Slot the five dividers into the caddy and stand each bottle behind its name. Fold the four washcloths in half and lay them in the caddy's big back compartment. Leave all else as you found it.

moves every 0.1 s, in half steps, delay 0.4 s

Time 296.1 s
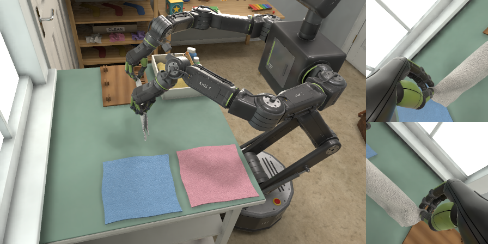C544 R471669488498600500409498459000t517542623i524556625m505554624r490543556l478542551e533637564 L483669438498600499600502507000t517457622i523442625m505446624r490457556l478458551e574631399

R552492515 L552492515e521492478
R553490513 L553492513e517492483
R553492511 L552492515
R553492513 L553492513
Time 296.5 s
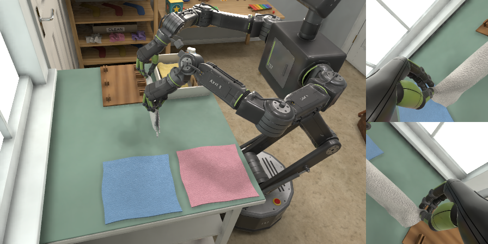C544 R480668490498600500409498459000t517542623i524556625m505554624r490543556l478542551e534637569 L492668440498600499600502507000t517457622i523442625m505446624r490457556l478458551e577630395

R553492513 L553490513
R551492512 L553492513
R547492511 L546494513
R541492511 L539494510
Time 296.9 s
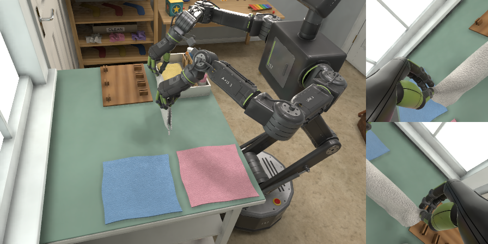C544 R491666493498600500409498459000t517542623i524556625m505554624r490543556l478542551e536636575 L503666443498600499600502507000t517457622i523442625m505446624r490457556l478458551e582629390

R530494507 L529494508
R518496504 L519496507
R509498503
R504498501
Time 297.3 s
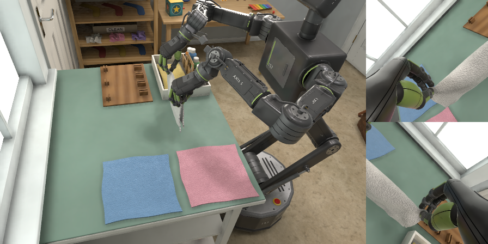C544 R503665496498600500409498459000t517542623i524556625m505554624r490543556l478542551e538636580 L515665445498600499600502507000t517457622i523442625m505446624r490457556l478458551e586628386

hold
hold
hold
hold
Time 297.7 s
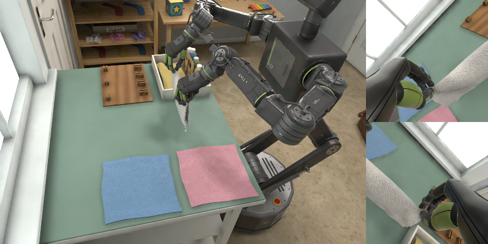C544 R506664497498600500409498459000t517542623i524556625m505554624r490543556l478542551e538636581 L518664446498600499600502507000t517457622i523442625m505446624r490457556l478458551e587628386

hold
hold
hold
hold
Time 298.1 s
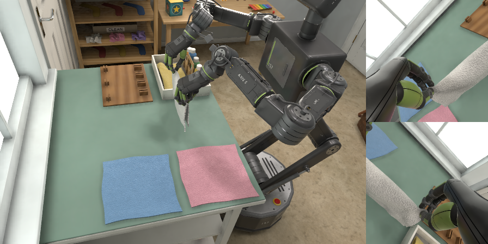C544 R506664497498600500409498459000t517542623i524556625m505554624r490543556l478542551e538636581 L518664446498600499600502507000t517457622i523442625m505446624r490457556l478458551e587628386

hold
hold
hold
hold
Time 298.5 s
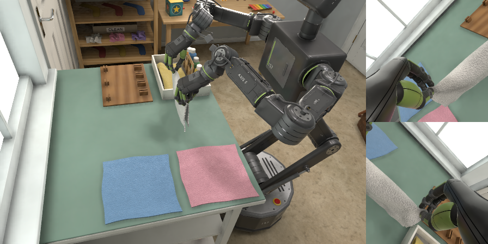C544 R506664497498600500409498459000t517542623i524556625m505554624r490543556l478542551e538636581 L518664446498600499600502507000t517457622i523442625m505446624r490457556l478458551e587628386

hold
hold
hold
hold
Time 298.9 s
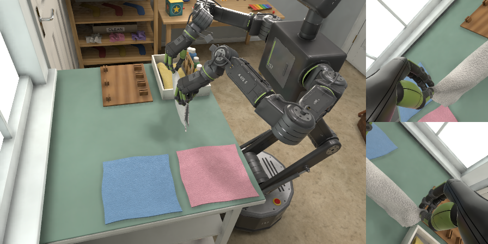C544 R506664497498600500409498459000t517542623i524556625m505554624r490543556l478542551e538636581 L518664446498600499600502507000t517457622i523442625m505446624r490457556l478458551e587628386

hold
hold
hold
hold
B499495500
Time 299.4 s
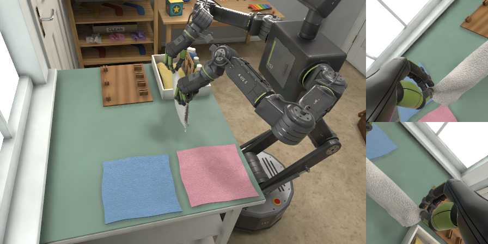C544 R506664497498600500409498459000t517542623i524556625m505554624r490543556l478542551e538636581 L518664446498600499600502507000t517457622i523442625m505446624r490457556l478458551e587628386

B497486500
B496475500
R502498511497500501500 B494465500
B493456500
B491450500
B490444500
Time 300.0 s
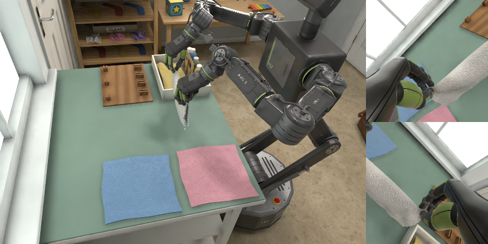C544 R506664498498600500409499459000t517542623i524556625m505554624r490543556l478542551e538636584 L518665448498600500600502507000t517457622i523442625m505446624r490457556l478458551e586628388

B490440500
B489438500
L501498503 B489437500
R501498503 B489437500
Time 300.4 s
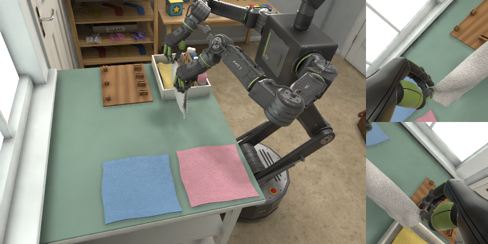C544 R504665521498600499409498459000t517542623i524556625m505554624r490543556l478542551e537636609 L516664470498600499600502507000t517457622i523442625m505446624r490457556l478458551e585628413

B490440500
B490445500
B492451500
B493458500
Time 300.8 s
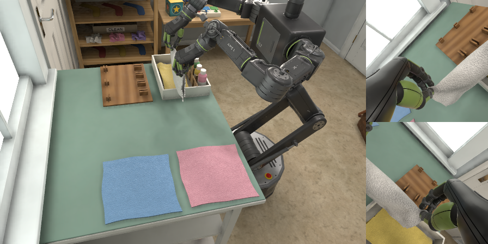C544 R503664544498600499409498459000t517542623i524556625m505554624r490543556l478542551e535636629 L515664494498600499600502507000t517457622i523442625m505446624r490457556l478458551e583628433

B494467500
B496476500
B498486500
hold
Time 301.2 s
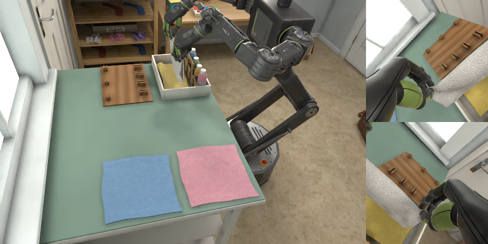C544 R501664570498600499409498459000t517542623i524556625m505554624r490543556l478542551e533636654 L513664520498600499600502507000t517457622i523442625m505446624r490457556l478458551e582628458

hold
hold
hold
hold
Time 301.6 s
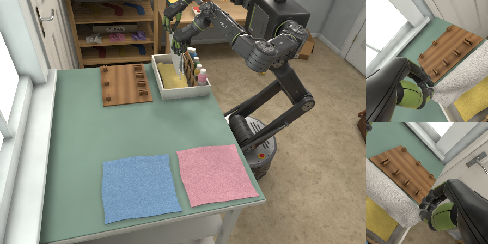C544 R500664581498600499409498459000t517542623i524556625m505554624r490543556l478542551e532636665 L512664531498600499600502507000t517457622i523442625m505446624r490457556l478458551e581628469

hold
hold
hold
hold
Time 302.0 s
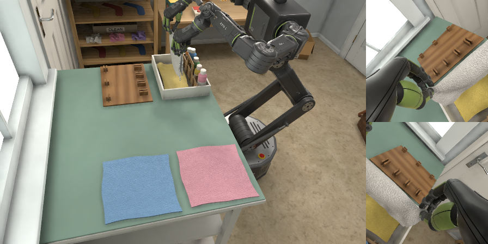C544 R500664580498600500409498459000t517542623i524556625m505554624r490543556l478542551e532636665 L512664529498600499600502507000t517457622i523442625m505446624r490457556l478458551e581628469

hold
hold
hold
hold
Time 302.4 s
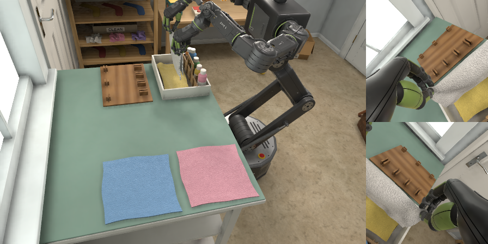C544 R500664580498600499409498459000t517542623i524556625m505554624r490543556l478542551e533636665 L512664530498600499600502507000t517457622i523442625m505446624r490457556l478458551e581628469

hold
hold
hold
hold
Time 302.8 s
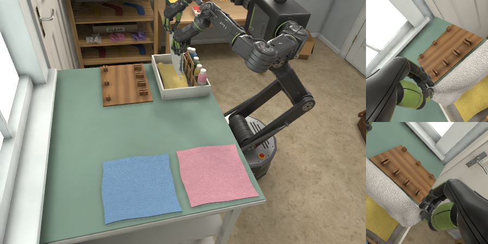C544 R500664580498600499409498459000t517542623i524556625m505554624r490543556l478542551e533636665 L512664530498600499600502507000t517457622i523442625m505446624r490457556l478458551e581628469

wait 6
R508504503 L508504501
R514510503 L512510502
R518516502501500498500 L518516502501500498500
R523520502 L525520503
R526522503501500498500 L526524503
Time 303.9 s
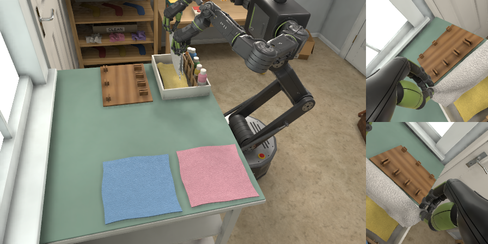C544 R501665580498600499409498459000t517542623i524556625m505554624r490543556l478542551e533636665 L512665530498600499600502507000t517457622i523442625m505446624r490457556l478458551e581628469

R526522503 L524522505501500498500
R524520505 L522522504
R521518506501500498500 L522520504
R521516506 L522516504
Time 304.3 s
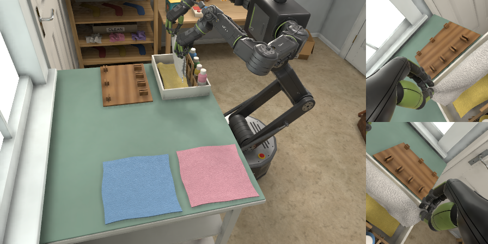C544 R505669581499600500409499459000t517542623i524556625m505554624r490543556l478542551e533638666 L517669531499600499600501507000t517457622i523442625m505446624r490457556l478458551e583630468

R520516503 L519514505
R519514505 L519514505
R518512504 L518514504
R516512504 L516512504
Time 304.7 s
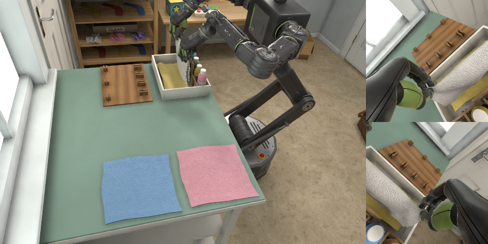C544 R510674582500600500409500459000t517542623i524556625m505554624r490543556l478542551e534640668 L521674531500600500600500507000t517457622i523442625m505446624r490457556l478458551e584632466

R512514502 L512512502
R506514502 L508512503
R502512501 L502512501
R500512500 L500512500
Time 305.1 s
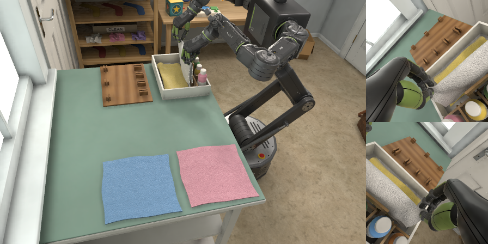C544 R513677582500600500409500459000t517542623i524556625m505554624r490543556l478542551e534642669 L525677532500600500600500507000t517457622i523442625m505446624r490457556l478458551e585634465

R500512500 L498514499
R498514499 L498514499
R496514499 L496514501
R494514500 L494514500
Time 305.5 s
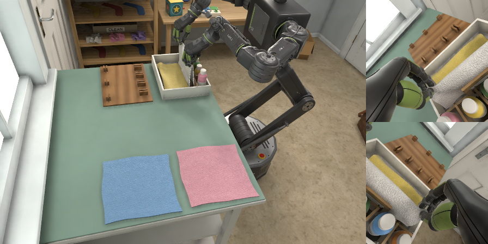C544 R514680583500600500409500459000t517542623i524556625m505554624r490543556l478542551e534644669 L525680532500600500600500507000t517457622i523442625m505446624r490457556l478458551e585636465

R494514500 L494514498
R496514501 L496514499e501504498
R496514499 L496514499e501500498
R494514498499500502500e500502500 L494514498
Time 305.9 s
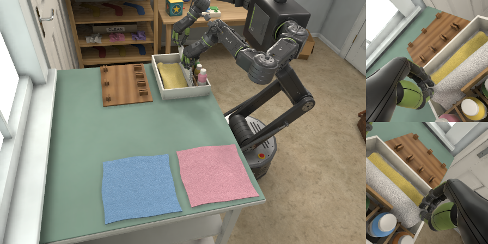C544 R512684582500600500409500459000t517542623i524556625m505554624r490543556l478542551e535646669 L524684532500600500600500507000t517457622i523442625m505446624r490457556l478458551e584638465

R494514498 L494514498
R494512498 L494514498
R494512498 L494512500
R492510499 L494510500
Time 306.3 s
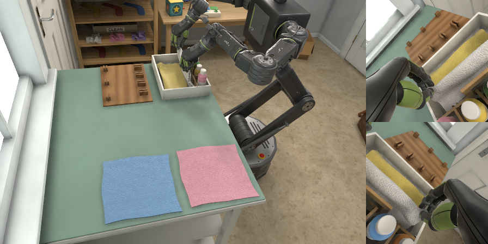C544 R511687582500600500409500459000t517542623i524556625m505554624r490543556l478542551e535647669 L523687532500600500600500507000t517457622i523442625m505446624r490457556l478458551e584638465

R492508499 L492508497
R492508497 L491508497
R492508497 L492506497
R494506498 L494504498
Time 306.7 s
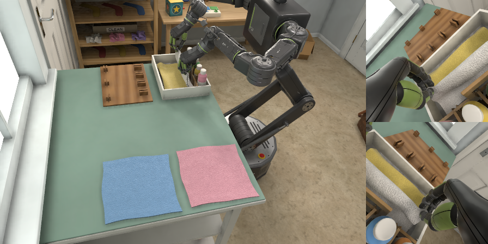C544 R509690581500600500409500459000t517542623i524556625m505554624r490543556l478542551e535648669 L521690531500600500600500507000t517457622i523442625m505446624r490457556l478458551e584640466

R496502499 L496504501
R500500500
hold
R502498501
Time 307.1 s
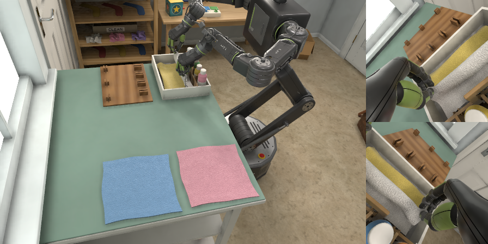C544 R507692581500600500409500459000t517542623i524556625m505554624r490543556l478542551e535649668 L519692531500600500600500507000t517457622i523442625m505446624r490457556l478458551e583641466

hold
hold
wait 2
R498500499 L498500499
R494504498501500498500 L494502498501500498500
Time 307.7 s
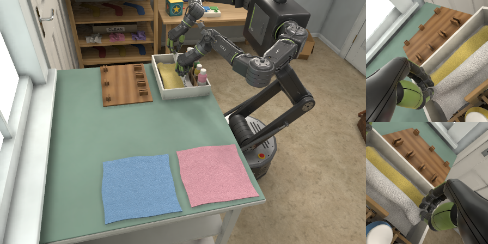C544 R507693581500600500409500459000t517542623i524556625m505554624r490543556l478542551e535650668 L518693531500600500600500507000t517457622i523442625m505446624r490457556l478458551e583642466

R492506499501500496500 L491506497
R488508498 L489510496501500498500
R486510497501500498500 L488510498501500496500
R488510498501500496500 L486510497501500496500
R488510498501500496500 L487508495
R487510495499500496500 L489510496501500498500
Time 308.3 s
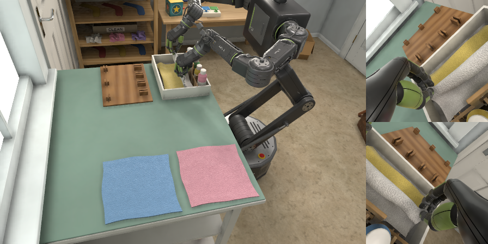C544 R505694581501600501409501459000t517542623i524556625m505554624r490543556l478542551e534650667 L517694530501600500600499507000t517457622i523442625m505446624r490457556l478458551e583642467

R487510495 L488510498501500496500
R488508498501500498500 L486510497501500496500
R488508498501500496500 L486508497501500496500
R486510497 L489508496
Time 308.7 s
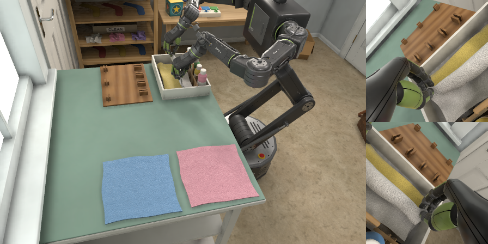C544 R502697580504600501409504459000t517541623i524556625m505554624r490543556l478542551e534651666 L513697529504600501600496507000t517457622i523442625m505446624r490457556l478458551e581643468

R486508497501500498500 L489508496499500497500
R488508498501500496500 L488508498499500496500
R489508496 L488508498501500496500
R488508498501500498500 L488508498
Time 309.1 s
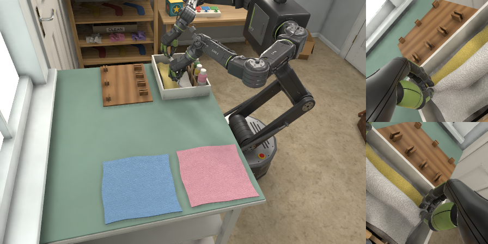C544 R499699579507600502409507459000t517541623i524556625m505554624r490543556l478542551e533652664 L511699529507600502600493507000t517457622i523443625m505446624r490457556l478458551e580644469

R488508498501500496500 L491508497501500498500
R490508498 L489508496501500496500
R489508496501500498500 L489508496501500496500
R489508496501500496500 L488508498501500498500
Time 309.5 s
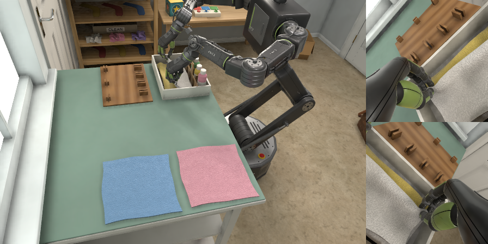C544 R496702578509600502409509459000t517541623i524556625m505554624r490543556l478542551e533653662 L507702528509600503599490507000t517457622i523443625m505446624r490457556l478458551e578645471

R490506498 L492506499501500498500
R494504500 L496504499
L498500499
R502498501500500500500
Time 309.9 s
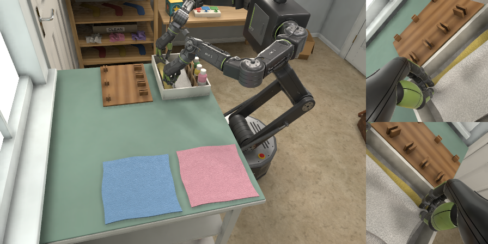C544 R493704578511599503409512460000t517541623i524556625m505554624r490543556l478542551e532654660 L505704527512599503599488507000t517457622i523443625m505446624r490457556l478458551e577646472

hold
hold
R502500501 L504500499
R506502502 L506502500
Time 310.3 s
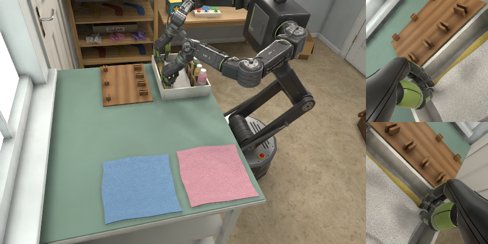C544 R492705577513599504410513459000t517541623i524556625m505554624r490543556l478542551e532654659 L503705527513599504599487507000t517457622i523443625m505446624r490457556l478458551e576647473

R510506502 L510506502e500498500
R512506502 L511508504501500498500
R510506502 L509506503
R508506503 L508504503
hold
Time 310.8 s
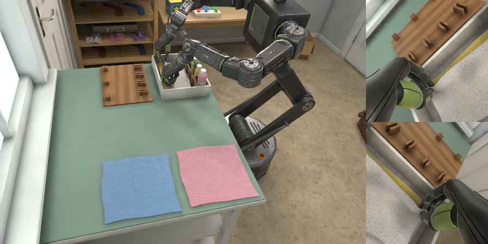C544 R492706577513599504410513460000t517541623i524556625m505554624r490543556l478542551e532654659 L504706527513599504599487507000t517457622i523443625m505446624r490457556l478458551e577647473

hold
hold
R502498501t502522490i497487495m500491495r500500501l500500501 Lt501481492i499513495m500508496l500500501
Rt500512496i498493497m501496498r500499502l501499503 Lt500491497i500508498m501504499r500500503l500500503
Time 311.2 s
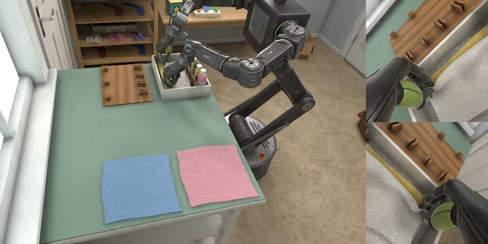C544 R494707578513599504410513460000t517541623i524556625m505554624r490543556l478542551e532655660 L506707528514599504599486507000t517457622i523443625m505446624r490457556l478458551e577647472

R502496501t499496500i499502499m501505500r500498505l501498507 Lt498506501i500499500m501495501r500503506l501502506
Rt498491501i500505500m501507501r500498508l500498504 L503496499t498511502i500496500m501493501r500502505l501502507
R502496501t498486501i500508500m500511501r500498507 Lt497516502i499492500m500489501r500501503
R502496501t499487501i500508500l500500502 L502494501t498515501m500491501r500500502l501501503
R502494501i500506500m500506500r500500502 L501494503t499508500i500494500m500494500r500500502l500500501
R500492500t500497500r500500501 L499492502t500502500r500500502l500500501
R500490500t500498500i500503500m500503500r500500501l501500502 L500490500t501501500i500497500m500497500r500500502
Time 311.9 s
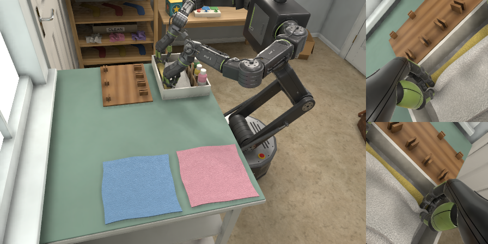C544 R494707578513599504410513460008t515536624i524560625m506559625r490541562l478539556e532655660 L506707527514599504599486507008t516464624i524440625m506440625r490459562l478460557e577647472

R498488499 L500488500i500498500r500500502
R498484499t500498500i500503500m500503500 L498484499t500502500i500497500m500497500
R498480499e496484499 L498480499t500502500
R498476499t500497500i500502500m500502500 L498478499t500503500i500497500m500498500
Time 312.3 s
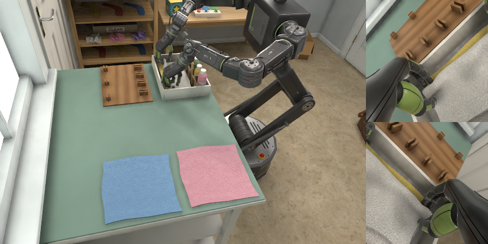C544 R494706578513599504410513460026t515526624i524567625m506567625r490540565l478539558e532655660 L506706528514599504599486506026t515474624i524433625m506433625r490459564l478461559e577647472

R498474499 L498476499
R498472499t500497500i500502500m500502500 L496472499t500503500i500498500m500498500
R496472499m500502500 L496470499
R500470500t501497500i500503500m500503500 L500468500499500502500t500503500i500498500m500497500
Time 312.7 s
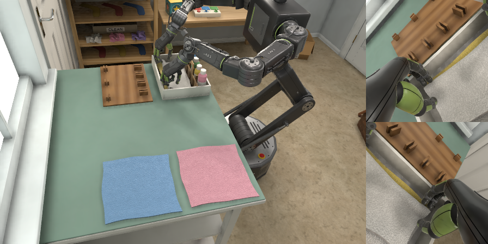C544 R493704577513599504410513459030t515525624i524570625m506570625r490540566l479539559e532653660 L505703527514599504599486507031t515476624i524430625m506430625r490459565l478461560e577645472

R506466502499500502500 L506466502499500504500i500498500
R514460503498500506500t500496500i500503500m500503500 L514460503498500506500t500503500i500497500m500497500
R521456506497500508500 L521456506497500508500e508476490
R525452507497500508500t500497500i500503500m500504500e502488507 L525452507497500508500t500504500i500496500m500497500e510474489
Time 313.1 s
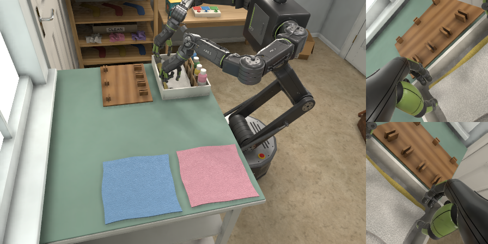C544 R492698577513599504409513460035t514522624i524572625m506572625r490540566l479539559e531650659 L504698527513599504599486506036t515478624i524428626m506428625r490459565l478461560e576643472

R526450505499500508500t500498500i500503500e502480511 L525452507499500508500t500503500e512478490
R523460506499500508500m500502500e502478511 L524458505499500508500i500498500m500498500
R518466504498500506500 L518466504498500506500
R512480502499500504500 L512480502
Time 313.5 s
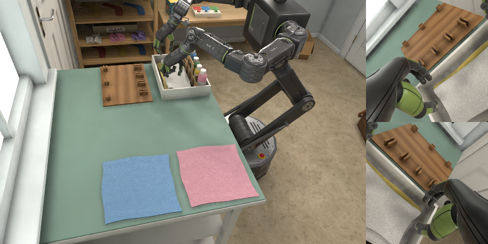C544 R494690578510600502409510459042t515518624i524575625m506575625r490540566l479539559e532647661 L506690528509600502599490507042t515481624i524425626m506425625r490459565l478461560e578639471

L506490502499500502500
R502496501
hold
hold
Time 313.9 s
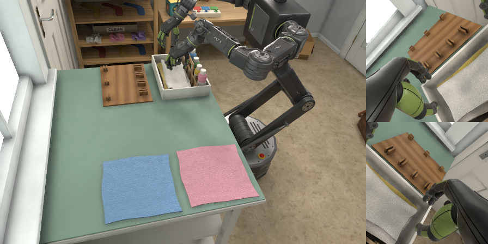C544 R499681579504600501409504459047t515516624i524578625m506578625r490540566l479539559e532643664 L511681529504600501600496507047t515484624i524422626m507422625r490459565l478461560e581635469

B500502500
B500506500
B500512500
B500520500
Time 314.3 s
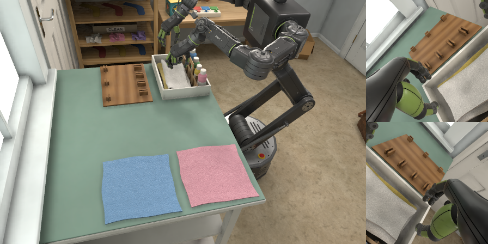C544 R499681579503600501409503459047t515516624i524578625m506578625r490540566l479539559e532643664 L511681529503600501600497507047t515484624i524422626m507422625r490459565l478461560e581635468

B500527500
B499533499
B499539499
B500544499
